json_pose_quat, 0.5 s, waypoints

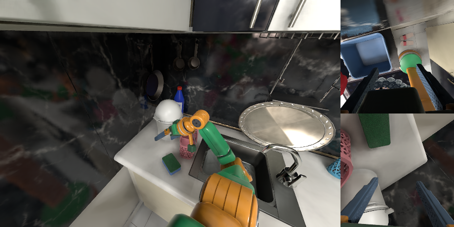R 358 -364 165, 64 5 -77, 40 83 39, 80. L 419 182 300, 0 0 -100, 0 -100 0, 80. Camera 110 -72 575, 49 -66 -57, -80 -60 0
{"right": {"position": [0.358, -0.364, 0.165], "rotation": [0.319, 0.265, 0.902, 0.122], "gripper": 0.080}, "left": {"position": [0.419, 0.182, 0.300], "rotation": [0.000, -1.000, -0.002, 0.002], "gripper": 0.080}}

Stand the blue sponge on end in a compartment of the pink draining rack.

{"right": {"position": [0.290, -0.341, 0.106], "rotation": [0.137, 0.206, 0.969, 0.007]}, "left": {"position": [0.419, 0.181, 0.300], "rotation": [0.000, -1.000, -0.002, 0.001]}}
